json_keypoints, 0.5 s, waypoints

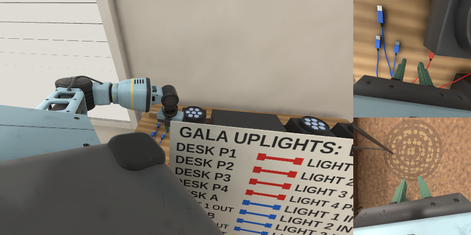R 328 -614 197, 29 -15 -95, -47 -88 -1, 30. L 430 469 79, 5 3 -100, 60 -80 1, 31. Base. Head 52 40. Camera 149 67 579, 47 60 -64, 79 -62 0
{"right": {"points": [293.0, -595.9, 310.1, 339.6, -591.9, 196.8, 315.9, -635.9, 196.5]}, "left": {"points": [424.2, 465.9, 199.1, 445.2, 449.1, 79.5, 414.9, 489.7, 79.2]}, "base": [0.0, 0.0, 0.000], "head": [0.908, 0.698]}

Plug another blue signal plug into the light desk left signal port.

{"right": {"points": [293.1, -595.9, 310.1, 339.6, -592.0, 196.7, 316.0, -635.9, 196.5]}, "left": {"points": [388.4, 503.1, 197.7, 408.6, 486.3, 77.9, 379.5, 527.7, 77.9]}, "base": [0.2, 0.1, 0.000]}
